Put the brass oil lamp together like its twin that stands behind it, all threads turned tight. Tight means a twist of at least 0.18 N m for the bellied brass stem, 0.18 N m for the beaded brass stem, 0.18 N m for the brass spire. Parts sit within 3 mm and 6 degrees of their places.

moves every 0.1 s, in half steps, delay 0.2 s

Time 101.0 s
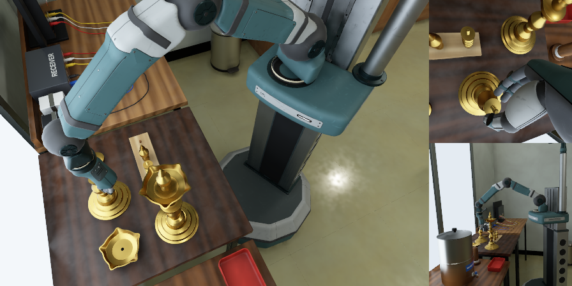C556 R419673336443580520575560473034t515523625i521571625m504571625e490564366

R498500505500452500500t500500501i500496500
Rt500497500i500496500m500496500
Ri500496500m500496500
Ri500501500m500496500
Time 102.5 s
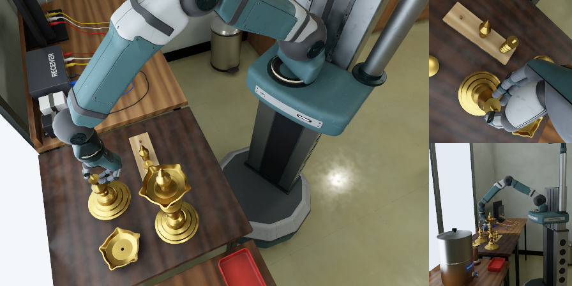C556 R419673338441580487578560518022t515527624i522565625m504563625e491561369

R493500483500618500500t502507498i499496499m500497499
R490500485500620500500t502508498
R486502487500620500500i499496499
R483502491499618503500t502509498i500495499m500496499
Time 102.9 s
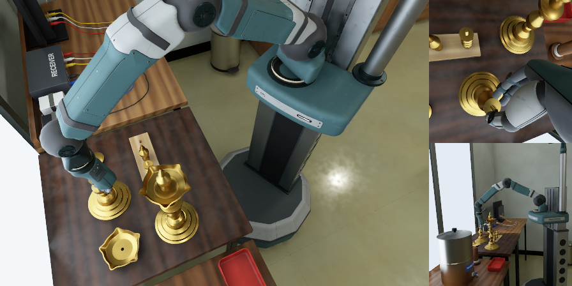C556 R419673336450580533567560457022t514527624i522564625m504563625e489567365

R484500495499618503500
R482500501500620500500
R483502503500620500500i499495499
R483500507500620500500
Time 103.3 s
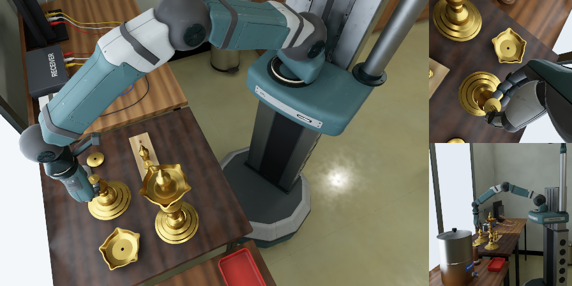C556 R417673335492580560510560421021t515527624i522564625m504563625e484575364

R485500510501618502500
R489502513500618500500
R493500513500594500500t502505499i500498499m500498499
R498500508500552500500t501500500i500501500m500499500
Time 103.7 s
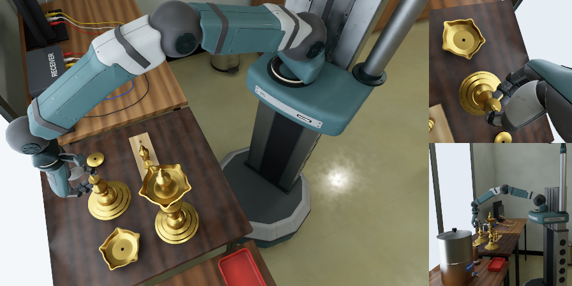C556 R415673335541580545447561441021t514527624i521564625m503563625e481580367

R500500504500518500500t500498500i500503500m500502500
Rt500496500i500504500m500504500
Rt501489500i500511500m500510499
Ri500513500m501513499
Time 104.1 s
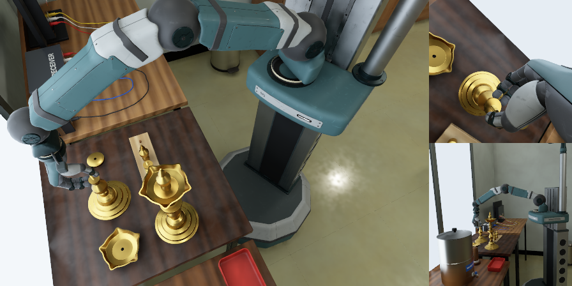C556 R415673336556580523426560470024t514526624i522565625m503564625e480579369

Rt501494500i500508500m501511500
Rm500505500
hold
R499500498
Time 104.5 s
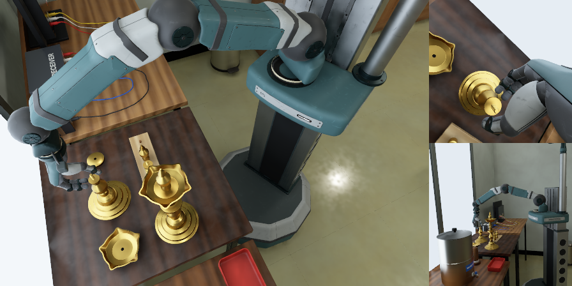C556 R415673336556580523426560470046t515516624i522578625m504577625e480579369

hold
hold
hold
R506502499490480524500t500503500i499499500
R512502498482458549500t501509500i499495500m501498500
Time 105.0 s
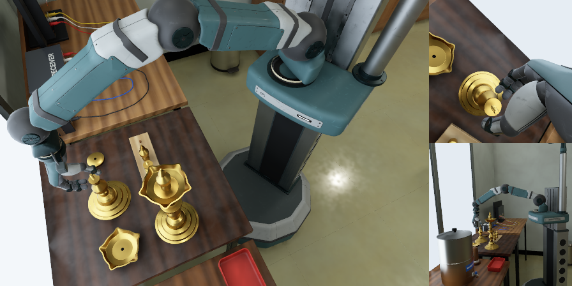C556 R415673336556580523426560470047t515516624i522578625m504578625e480579369

R521498500482450563500t500503500i500498500m501500500
R520502503487450567500t500508499i500495500m500497500
R517508502492452568500t499497500i500501500m500499500
R516508500495458565500t500502500i500496500m500496500
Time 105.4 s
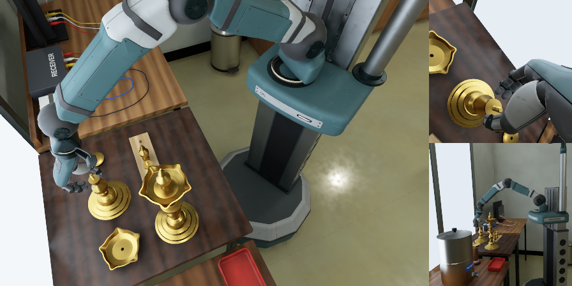C556 R416674336525594524422535447039t516522624i521575625m504577625e488563371

R512504500498476542500t500497501i500496501m500496501
R504502500500492516500i500496500
Ri500495500m500496500
R500500500500500500500t500499500i500494500m500495500
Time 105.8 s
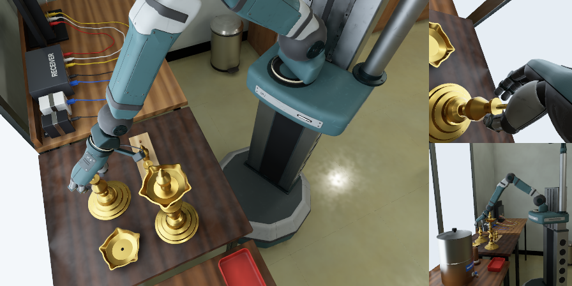C556 R417675336478595521433501425036t515522624i521571625m504573625e494554373

Rm500495500
R500500500i500494500m500495500
Ri500494500m500495500
Ri500499500m500495500
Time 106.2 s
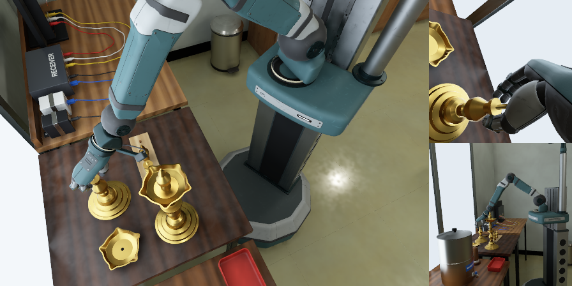C556 R417675336476595521434500425032t515520625i521565626m504568625e494554373

Ri500500499m500495500
Rt500504500i500495499m500499500
Rt501510498i500491498m500497498
Rt501517496i499487496m500495497
Rt501519495i499485495m500494497
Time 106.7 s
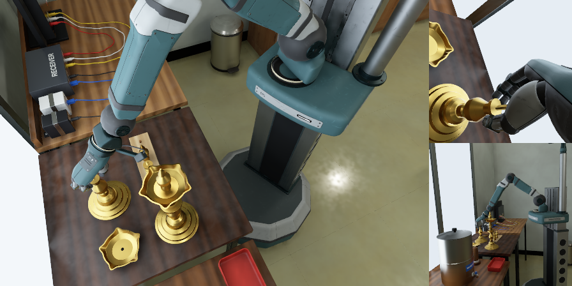C556 R417675336476595521434500425028t515521624i521563626m504563626e494554373

R501500502499502498500i499485495
R497498504491516491500
R496498505484530484500
R494498506478538480500t502517496
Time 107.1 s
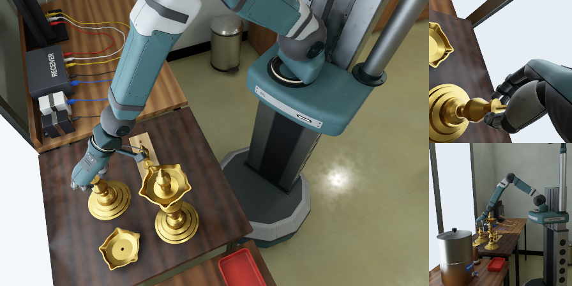C556 R417675336478595520433500426023t515525624i521561626m504563625e494554373

R494498506476540481500
R497498506477540483500
R497498506476540486500
R497498506475540489500
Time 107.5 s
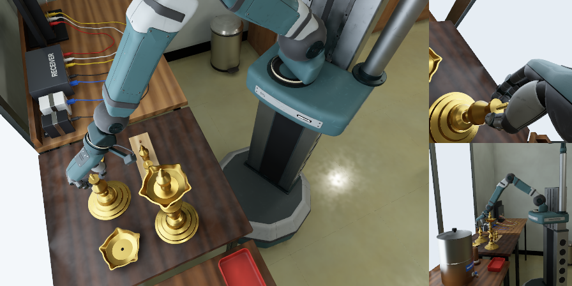C556 R417675336494599508416500446022t513525624i521561626m504563625e493555374

R498498508474540489500
R498498508472540490500t505517496
R500498509471540493500
R500498509470540496500
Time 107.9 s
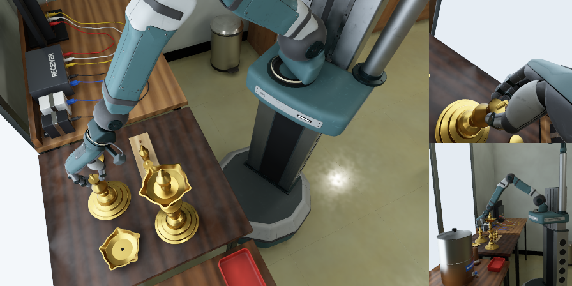C556 R416675336503600491404500472022t513525624i522561626m504563625e493555375

R502498508470538496500t503512497i499489496m500495498
R501498506478526498500t501504500i500496499m500498500
R502498503488514500500t499499500i500501500m500501500
Rt499497500i500503500m500503500
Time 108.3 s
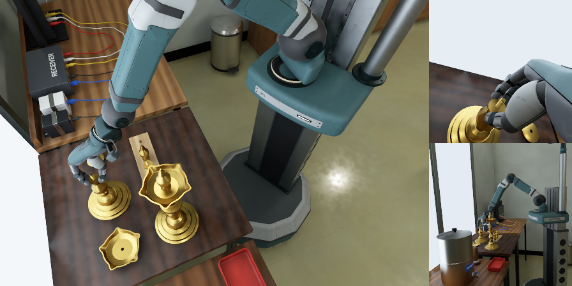C556 R416675336501595470400500498022t514525624i522561626m503563625e492555376

R501500502t500495500i500504500m500505500
Rt501488500i500516499m501511500
Rt501493500i499516498m501511500
Rt501498500i499510499
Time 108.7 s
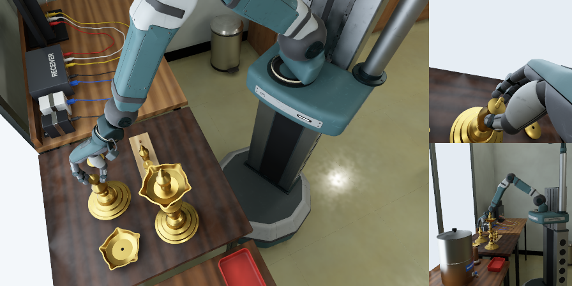C556 R416675337500595467400500502031t514521624i522566626m503568625e492554376

Ri499502500
hold
Ri500498500
Ri500499500
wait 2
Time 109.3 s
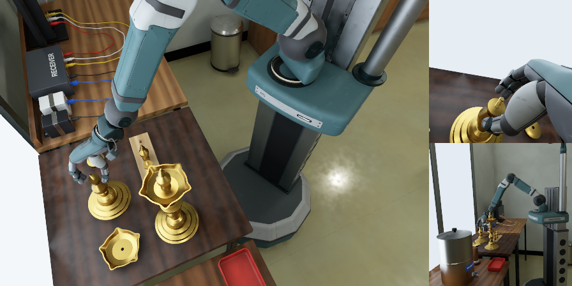C556 R416675337500594467400500502046t515516624i521577625m504578625e492554376

R500470500t500491500i500508500m500508500
R497446506t500487500i500513500m500513500
R486458528508496502500
R472490552515492503500
R463530562517492502500
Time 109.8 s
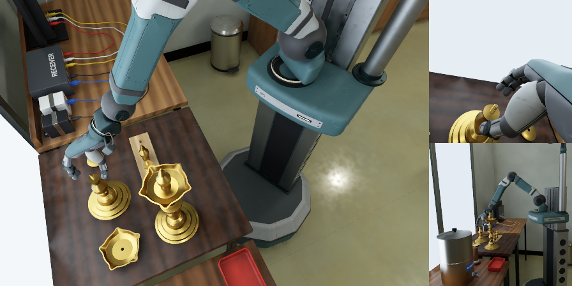C556 R416668338499595468400500502065t515507624i521587625m504587625e495551378

R464556563519492501500
R464568563519490501500
R465570565517490502500
R464570568517492502500
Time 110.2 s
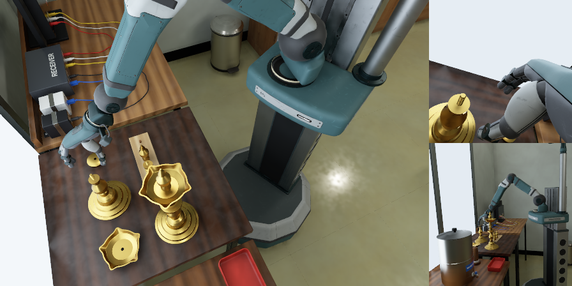C556 R409676351500598480400499495072t515504624i521590625m504590625e491554382

R465568565517490502500
R466570562517490502500
R467568560516490500500
R477560545512494500500
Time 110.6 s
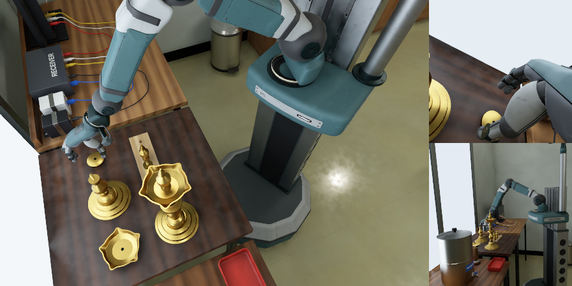C556 R401690364500600493401499488072t515504624i521590625m504590625e481566386

R489546525
R496526509503500501500
R499508503
hold
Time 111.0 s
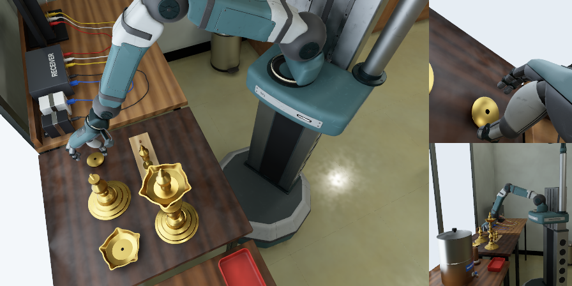C556 R397702372500600500401500484072t515504624i521590625m504590625e475576389

R500498500500500500500
hold
R500504500
R503520501
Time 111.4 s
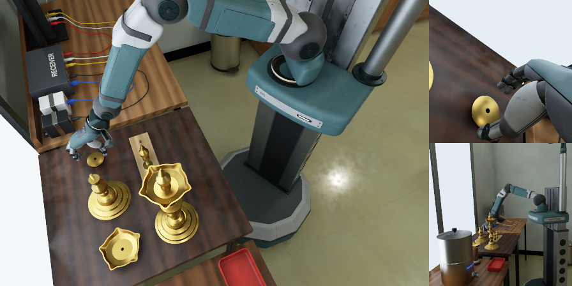C556 R397702372500600500401500484072t515504624i521590625m504590625e475577389

R503536501
R500538500
R500528500
R500514500
